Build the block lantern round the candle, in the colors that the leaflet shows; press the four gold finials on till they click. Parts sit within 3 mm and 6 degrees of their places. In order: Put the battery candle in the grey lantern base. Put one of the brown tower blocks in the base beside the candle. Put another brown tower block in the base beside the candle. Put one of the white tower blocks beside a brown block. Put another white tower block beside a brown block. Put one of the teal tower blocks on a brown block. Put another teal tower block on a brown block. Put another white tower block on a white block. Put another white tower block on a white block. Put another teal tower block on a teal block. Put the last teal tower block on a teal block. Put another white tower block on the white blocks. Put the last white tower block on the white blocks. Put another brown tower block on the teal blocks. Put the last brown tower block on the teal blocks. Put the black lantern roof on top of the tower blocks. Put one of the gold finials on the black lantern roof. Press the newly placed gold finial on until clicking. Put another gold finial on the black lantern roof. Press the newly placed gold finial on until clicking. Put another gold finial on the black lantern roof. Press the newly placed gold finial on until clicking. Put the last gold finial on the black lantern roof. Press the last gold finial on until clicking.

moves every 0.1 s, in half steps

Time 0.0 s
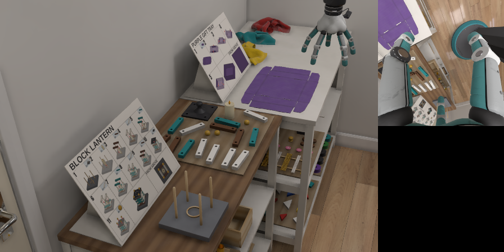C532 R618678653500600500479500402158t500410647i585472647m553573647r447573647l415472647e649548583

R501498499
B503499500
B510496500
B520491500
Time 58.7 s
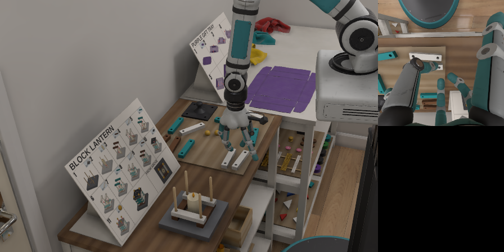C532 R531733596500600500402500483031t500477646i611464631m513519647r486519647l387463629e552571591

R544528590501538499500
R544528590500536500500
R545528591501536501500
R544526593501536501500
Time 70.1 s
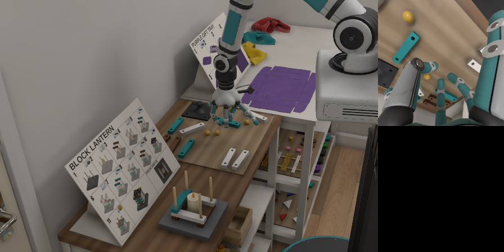C532 R526741646500600500439500421030t500477646i613464629m513519646r486519647l387463629e556583626

R541524595501478501500
R537522583503486500500
R529516562
R518508538
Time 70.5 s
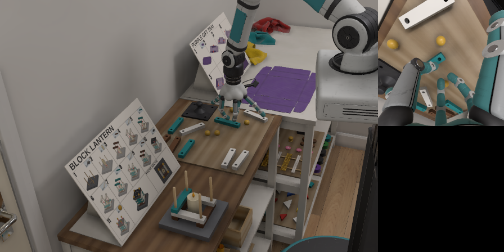C532 R533746664500600500448500414030t500477646i613464629m513519646r486519647l389464631e561588637

R506502516l498499498
hold
R501498499500500500500
Rl499500499
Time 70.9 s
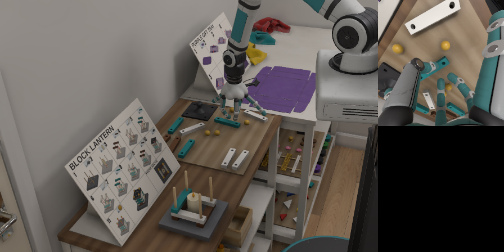C532 R534746666500600500448500414030t500477646i613464629m513519646r486519647l387463629e562589638

R501498499
R501510499
R502528496
R501542499t500503500m499498500r502497500
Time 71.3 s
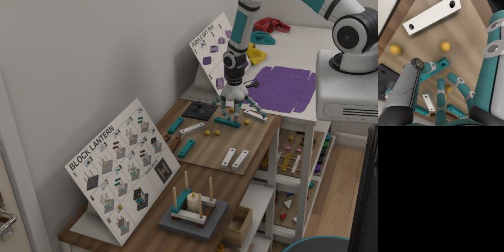C532 R534749666500600500448500414030t500477646i613464629m513519646r486519647l389464631e561592639

R501544499t500504500m498496500r503496500
R501532499t500504500r503496500
R501514499t500504500m498496500r503496500
Rt500501500m500500499r501499500
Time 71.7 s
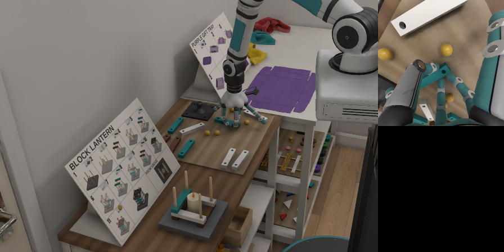C532 R534756666500600500448500414023t500480647i613464629m512516647r489516647l389464631e559597641

Rt500504498i498500502m499498499r502497498l500500499
Rt500506497i495501504m498497498r502495497l503501503
Ri494502505l505502504
Rt500506497i494502505m498496498l505501504
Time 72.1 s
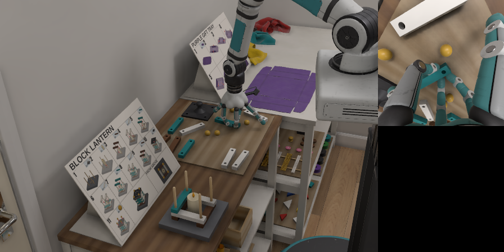C532 R534756666500600500448500414022t500481647i609464632m511516646r490515647l392465634e559598641

R500498497i494502505l504501503
Ri494502505l506502504
Ri494502504
Ri494502504l505502503
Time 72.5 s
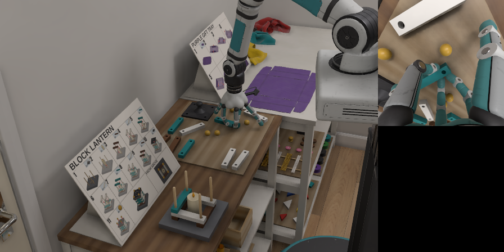C532 R534756665500600500448500414021t500481646i602467638m511516646r490515647l399467639e559598641

Ri494502504r502495498l505502503
R501494499i494502504m499496499l506502503
R501476499
R501452499
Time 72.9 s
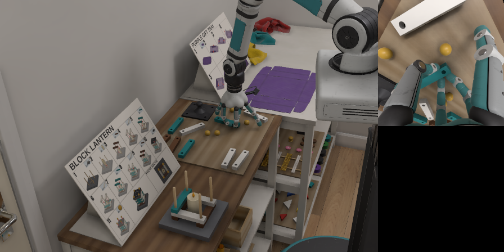C532 R534754665500600500448500414022t500481646i595469642m511516646r490515647l405469642e560596640

R501422499
R503398497
R500388492500498500500
R498390480500494500500
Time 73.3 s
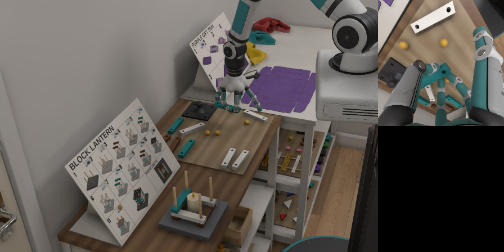C532 R534735665500600500449500414021t500481646i594469643m511516646r490515647l406470642e565580634

R492404459500484500500
R488420436499474499500
R484444420499466499500
R483466413500462500500
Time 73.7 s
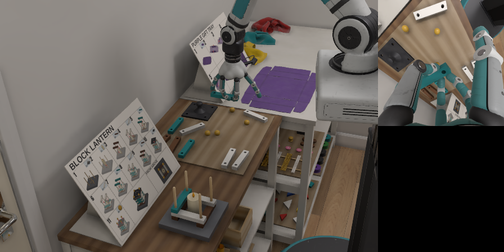C532 R531717653500600500464500407021t500481646i594469643m511516646r490515647l406470642e570566621

R482484408500460500500
R482494408497462500500i499501500r501494497l501500501
R482498408497462500500
R483498407500462500500
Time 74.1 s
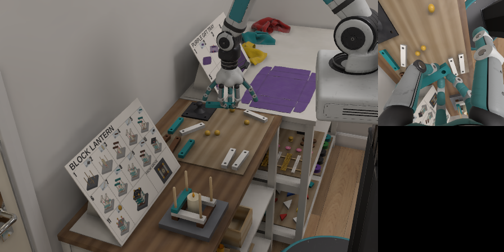C532 R527716633500600500492500400021t500481647i593470643m511516646r489515647l406470643e567562611

R482496406500462500500
R482496406499460501500
R482498408499460501500
R482498408499462501500
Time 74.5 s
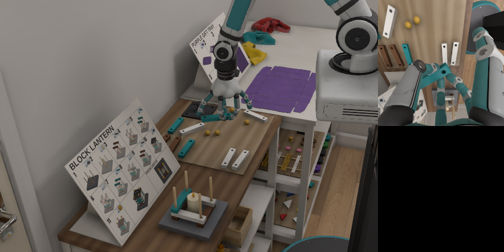C532 R523715613500600501522501402021t500481647i593470643m511516646r489515646l407470643e565561599

R482498408499462501500m500495498r501495498
R483498407497462500500
R483500407499462499500
R482500408500462500500
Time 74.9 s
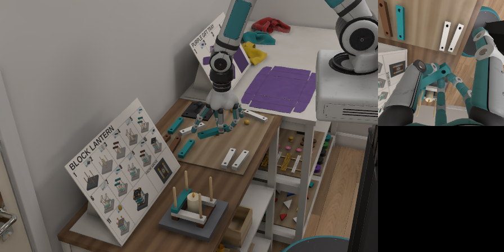C532 R518715593500600501548500412021t500481647i593470643m511515646r489515647l407470643e562561588

R482502408499462501500
R483502410499462501500
R483502410499460501500
R482502408497460500500
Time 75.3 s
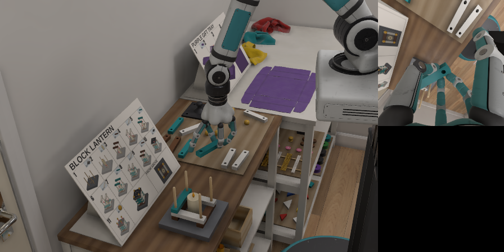C532 R514716573500600501571501430021t500481647i593470643m511515646r489515647l407470643e560562577

R483504410499462499500
R482506408500462500500
R481506404499466501500
R482508403497472500500
